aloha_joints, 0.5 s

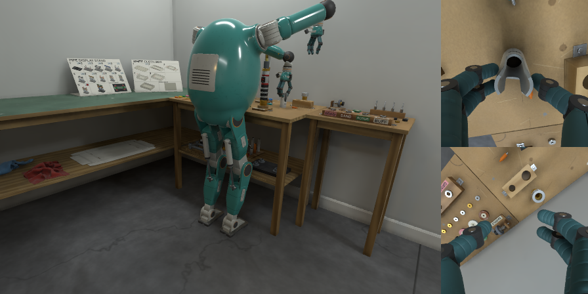R joints 115 64 -91 71 113 -96 -21, 537 -282 1138, -1 0 -100, 62 78 0, 56, tips 0 -37 145, 12 36 147, -12 36 147. L joints 104 2 -94 62 -80 71 64, 409 -168 865, 1 1 -100, 96 -28 1, 37, tips 0 28 146, 12 -27 146, -12 -27 147. Torso joints 481. Base. Camera -1218 -916 1074, 75 58 -32, 62 -78 3
[1.822, 0.029, -1.637, 1.090, -1.396, 1.245, 1.115, 0.30, 0.000, 0.028, 0.146, 0.012, -0.027, 0.146, -0.012, -0.027, 0.147, 2.014, 1.114, -1.591, 1.242, 1.971, -1.684, -0.362, 0.44, 0.000, -0.037, 0.145, 0.012, 0.036, 0.147, -0.012, 0.036, 0.147, 0.481, 0.000, 0.000, 0.000]

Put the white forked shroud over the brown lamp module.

[1.860, 0.055, -1.610, 1.118, -1.375, 1.277, 1.113, 0.16, 0.000, 0.020, 0.143, 0.012, -0.021, 0.145, -0.012, -0.021, 0.146, 2.014, 1.114, -1.591, 1.243, 1.971, -1.684, -0.361, 0.44, 0.000, -0.037, 0.145, 0.012, 0.036, 0.147, -0.012, 0.036, 0.147, 0.481, 0.000, 0.000, 0.000]
